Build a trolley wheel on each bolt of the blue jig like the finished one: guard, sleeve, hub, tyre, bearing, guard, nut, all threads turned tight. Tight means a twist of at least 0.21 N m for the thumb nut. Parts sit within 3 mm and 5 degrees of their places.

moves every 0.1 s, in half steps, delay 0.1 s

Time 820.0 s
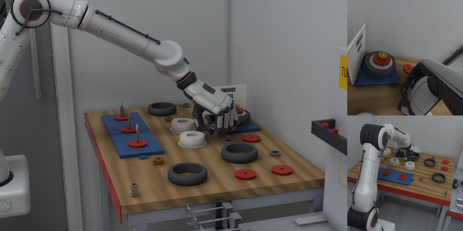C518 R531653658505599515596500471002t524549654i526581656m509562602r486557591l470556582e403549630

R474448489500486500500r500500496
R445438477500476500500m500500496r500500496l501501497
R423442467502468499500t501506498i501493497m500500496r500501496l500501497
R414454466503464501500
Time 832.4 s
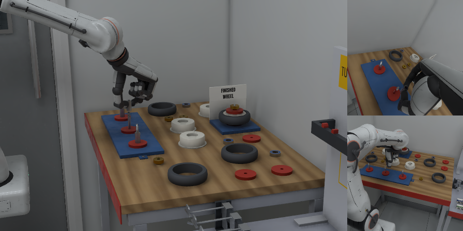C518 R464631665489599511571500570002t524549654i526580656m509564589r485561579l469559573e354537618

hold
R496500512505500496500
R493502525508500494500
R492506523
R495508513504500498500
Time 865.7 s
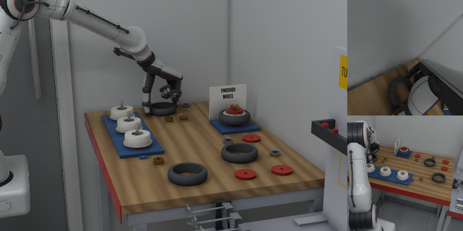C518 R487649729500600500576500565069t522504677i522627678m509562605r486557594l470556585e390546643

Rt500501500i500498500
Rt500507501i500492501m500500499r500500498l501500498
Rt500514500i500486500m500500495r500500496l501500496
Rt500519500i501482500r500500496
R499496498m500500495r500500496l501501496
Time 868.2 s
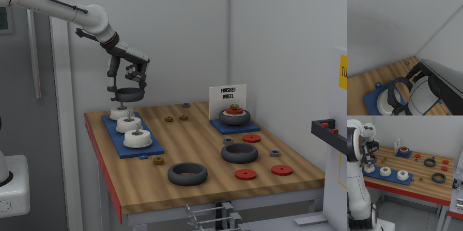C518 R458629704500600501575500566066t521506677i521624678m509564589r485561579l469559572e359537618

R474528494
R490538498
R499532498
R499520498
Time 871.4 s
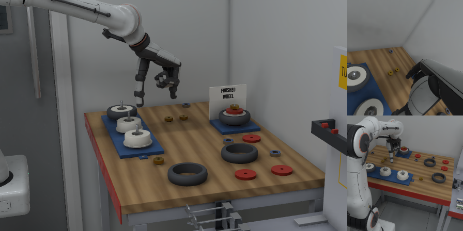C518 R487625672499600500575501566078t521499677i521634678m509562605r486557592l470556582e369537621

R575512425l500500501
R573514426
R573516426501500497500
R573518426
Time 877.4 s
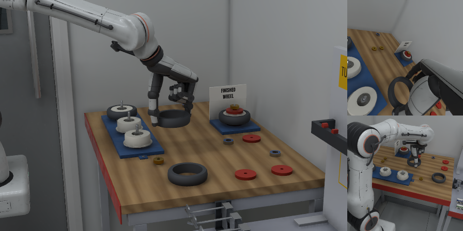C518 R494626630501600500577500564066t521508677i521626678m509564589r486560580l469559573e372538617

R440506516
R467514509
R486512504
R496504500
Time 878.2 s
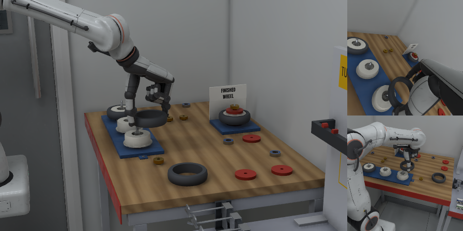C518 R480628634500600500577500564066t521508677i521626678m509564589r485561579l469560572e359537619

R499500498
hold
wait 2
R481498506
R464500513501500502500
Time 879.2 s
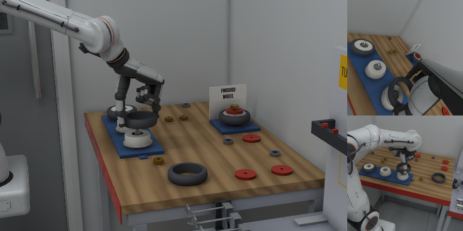C518 R472630637499600500577501564066t521508677i521626678m509564589r485561579l469560572e352537619

R500532500
R500520500
R499518498
R499524498
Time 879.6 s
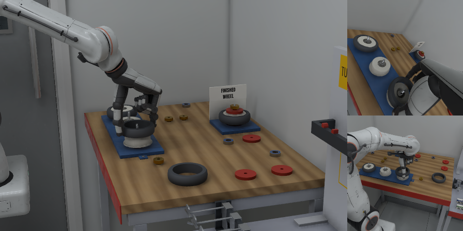C518 R471637638498600500577502564066t521508677i521626678m509564589r485561579l469560572e353537619

R499528498
R499526498
R498514501
hold
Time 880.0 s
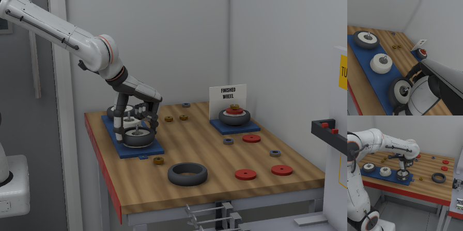C518 R471643637498600500577502564066t521508677i521626678m509564589r485561579l469560572e356537619

hold
R499498498
Rt501514500i500487500
R499500498500498500500t500505500i500496500
R500496500500496500500t500499500i500501500
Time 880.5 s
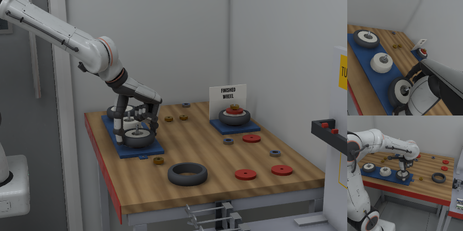C518 R471643637498600500577501564066t521507677i521626678m509564589r485561579l469560572e356537619

R500478500t500498500
R502458495t500498500i500501500
R515442474t500498500i500502500
R532438448t500495500i500505500m500499502r500499502l500499502
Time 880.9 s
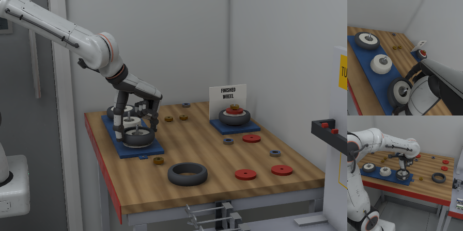C518 R471639637499600500576501565070t521505677i521628678m509564589r485561579l469560572e355537619

R545454427t500494500i500505500m500499508l500500504
R555474414500502500500m500497511r500497508l500498505
R557490409m500498511r500498505l502497508
R559498406i500501500m500500508r501496506
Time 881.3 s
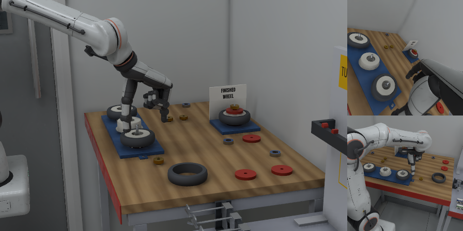C518 R480629623499600500576501565077t521500677i521633678m509562596r485559583l468559576e362537618

R557506407m500501505r501498505l501500504
R557512409l500500503
R557516409499502498500r500500503
R555520412m500500501r499500502
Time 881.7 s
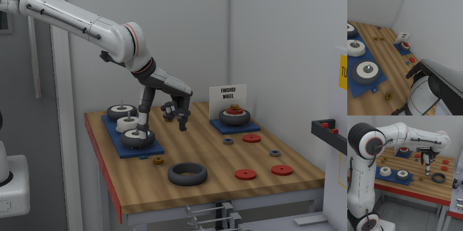C518 R493630603498600500576501565078t521499677i521634678m509562605r487556590l469557583e379539611

R551528418r499501502l501499501
R547536426
R531536450r500501502
R515528474
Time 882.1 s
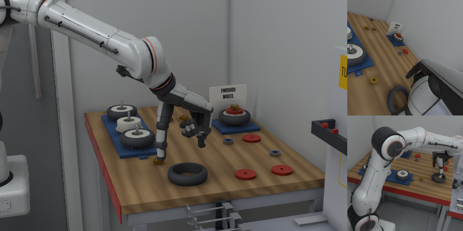C518 R505636585498600501577501564078t521499677i521634678m509562605r486556593l470555585e394546602

R505514491
hold
hold
R496498502499500498500
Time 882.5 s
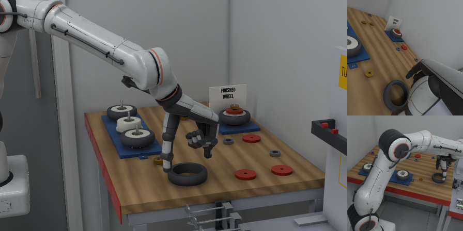C518 R507640581499600500577501564078t521499677i521634678m509562606r486557594l470555585e397548600

hold
hold
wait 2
R499498503
hold
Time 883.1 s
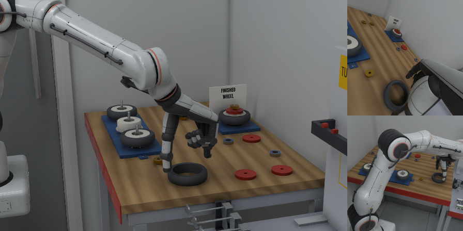C518 R507640581500600500577500564078t521499677i521634678m509562606r486557594l470555585e397547600

hold
R496498502
hold
hold
R496508502
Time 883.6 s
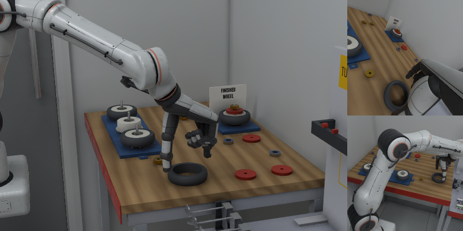C518 R507640581500600500577500564078t521499677i521634678m509562606r486557594l470555585e397547600

R494522502
R494532502
R496532502
R498528501
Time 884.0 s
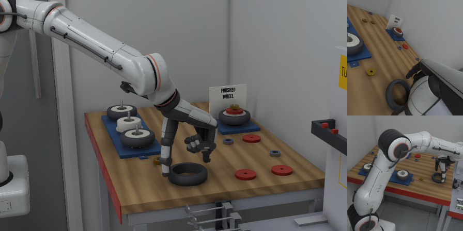C518 R506644582500600500577500564078t521499677i521634678m509562606r486557594l470555585e397548600

R498518501
R498508501
hold
hold
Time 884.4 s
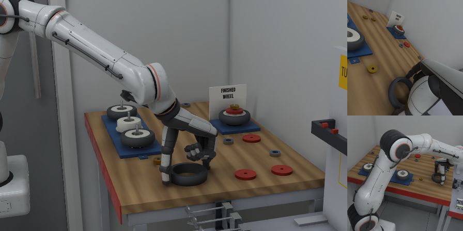C518 R506649582499600500577500564078t521499677i521634678m509562606r486557594l470555585e398548599

hold
Rt500504500i500495500
hold
Ri500495500
Rt500503500i500495500
Rt500503500i500495500
Rt500503500i500495500
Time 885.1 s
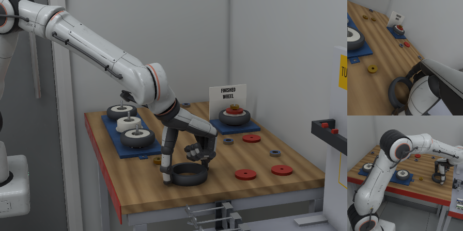C518 R506649582500600500577500564071t522503677i521628678m509562606r486557594l470555585e398548599

Rt499499500i500499500
Rt500506500i501493500m500500498r500500498l500500499
Rt500513500i501486500m500499495r500500496l501500496
Rt501519500i501482500r500500496
R497488503m500500495r500500496l501501496
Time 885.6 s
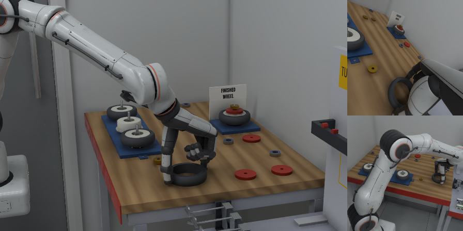C518 R506649582500600500577500564067t521505677i521625678m509562603r486557592l470555583e398548599

R495470509t501520500i501480500m500500495r500500496l501501496
R486454530500498500500r500500496
R474446558500496500500m500500496r500501496l501501497
R464448580500494500500m500500496r500501496l500501497
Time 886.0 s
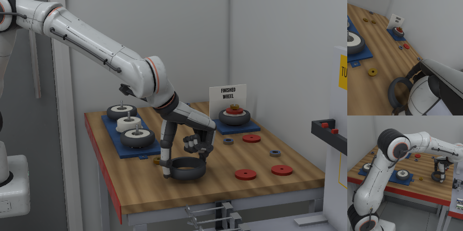C518 R505644584500600500576500564066t521506677i521624678m509561597r486557587l470556578e396547601

R460452586500494500500
R459460589500494500500m500500496r499501496l500501497
R460464590500494500500
R458466591501494502500m500501497r499502498l500501498
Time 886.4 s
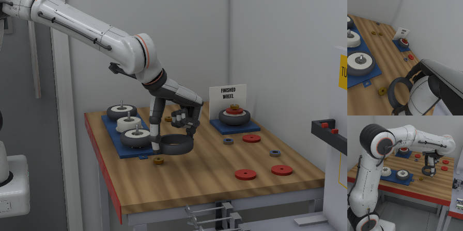C518 R497634602500600499574500568066t521506677i521624678m509561593r486557583l470558575e383541610

R457466594503494501500
R459470593503494501500m500502499r500502499l500501499
R459474593503494501500
R459476593503494501500m500502499r500502499
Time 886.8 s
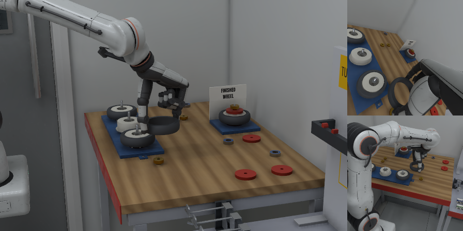C518 R488628623501600499571500571066t521506677i521624678m509563590r486559581l469559573e371538616

R459478593501492502500
R457480594501492502500
R457486594503494501500
R459492593503494501500
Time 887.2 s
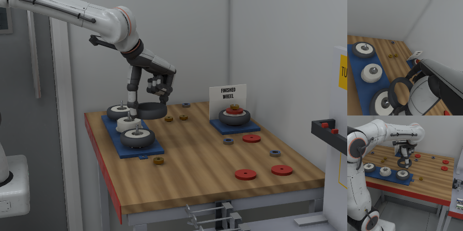C518 R479623643500600499567501574067t521506677i521624678m509565589r486561580l469559573e360537619

R461500588502494499500
R468508570502496499500
R479518543
R491518519503498501500
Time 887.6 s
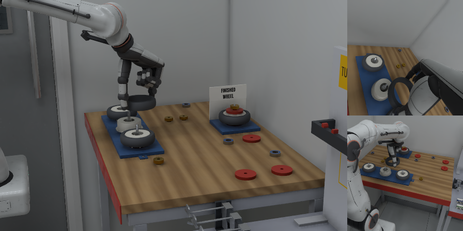C518 R471623661500600499564501577067t521506677i521624678m509565589r486561580l469559573e354537618

R497508503
hold
R499498498
hold
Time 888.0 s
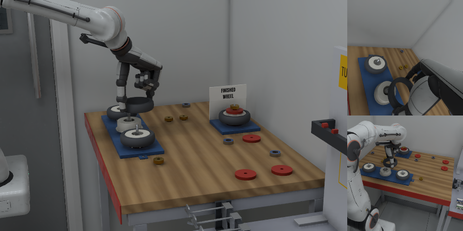C518 R470626664500600499564501577067t521506677i521624678m509565589r486561580l469559573e354537618

hold
hold
R501500497
hold
hold
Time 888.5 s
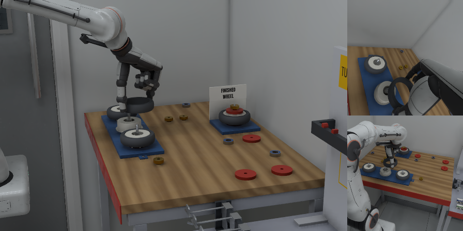C518 R470626664500600500564500577067t521506677i521624678m509565589r486561580l469559573e355537618

hold
R485500511
R471504523
R463514531
R465524530
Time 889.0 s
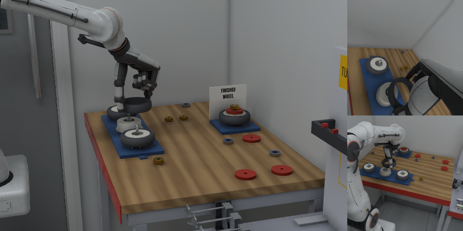C518 R467627666500600500564500577067t521506677i521624678m509565589r486561580l469559573e353537617

R479536517
R493542505
R500534500503500501500
R500522500
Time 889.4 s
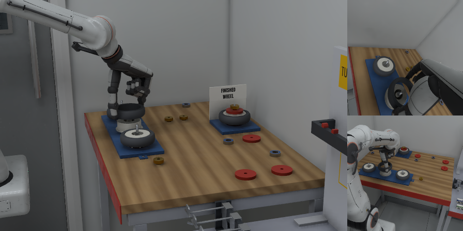C518 R462634671500600499564501577067t521506677i521624678m509565589r486561580l469559573e351537617

R499520498t502520500
R497524499
R499526498
R499524498
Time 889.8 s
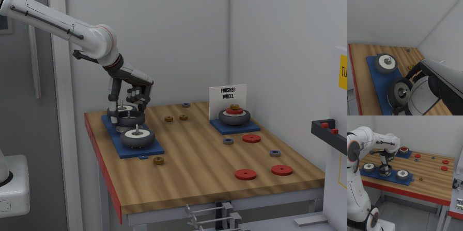C518 R462640671499600500564500577067t522506677i521624678m509565589r486561580l469559573e353537617

R499516498
hold
hold
hold
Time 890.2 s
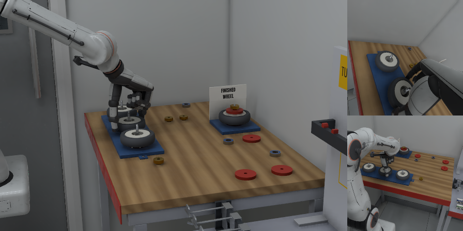C518 R462644671499600500564500577067t522506677i521624678m509565589r486561580l469559573e355537618

hold
R500498500500498500500t500510500i500490500
R500498500500496500500t500499500i500499500
R499490498i500501500
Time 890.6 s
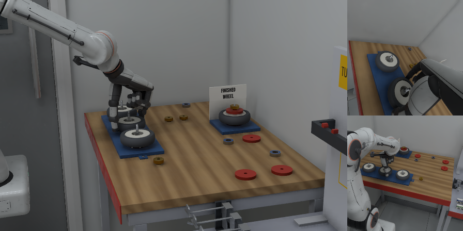C518 R462643671500600500563500578068t522505677i521624678m509565589r486561580l469559573e355537618

R499480498t500499500i500502500
R499466498t500499500i500502500
R499456498t500498500i500503500
R499446498t500494500i500508500m500498506r500499502l501498503
